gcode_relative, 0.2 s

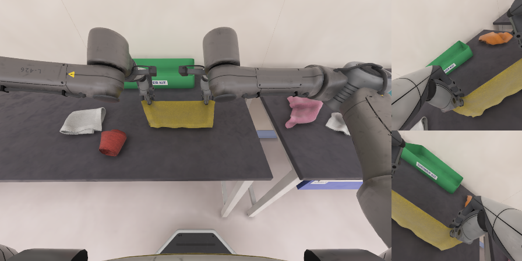R 581 -38 147, 0 0 -100, 100 0 0, 0, tips 17 40 135, 25 53 136, 9 55 135, -11 51 131. L 581 173 147, 0 0 -100, -100 0 0, 0, tips 17 -41 135, 26 -55 136, 7 -57 135, -11 -51 131. Base. Head 0 49. Camera 134 1 482, 66 0 -75, 0 -100 0

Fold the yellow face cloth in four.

T1 G91 G1 X0.5 Y-0.1 Z-0.9
T2 G91 G1 X0.9 Y0.2 Z-1.0 A0.0 B0.3 C0.0 S0.0
